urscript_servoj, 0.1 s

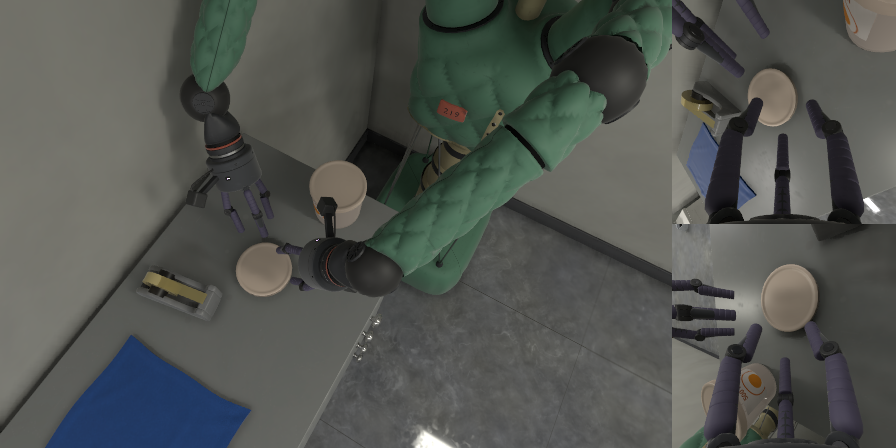R joints 20 31 29 72 29 36 103, 645 -250 77, 34 49 -81, 56 -79 -24, 57. L joints -14 70 4 54 20 51 64, 670 -148 75, -3 -58 -81, -89 38 -25, 57. Torso joints 363. Camera 862 38 824, -35 -20 -91, -50 86 1
servoj([0.3465, 0.5380, 0.5095, 1.2504, 0.5026, 0.6312, 1.8054]) # right
rq_move(112) # right
servoj([-0.2408, 1.2203, 0.0785, 0.9425, 0.3554, 0.8887, 1.1085]) # left
rq_move(112) # left
set_torso([0.363])

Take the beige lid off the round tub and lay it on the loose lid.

servoj([0.3249, 0.3006, 0.5862, 1.4497, 0.5746, 0.5544, 1.7137]) # right
rq_move(103) # right
servoj([-0.2497, 1.0439, 0.1172, 1.1118, 0.3835, 0.9340, 1.1030]) # left
rq_move(102) # left
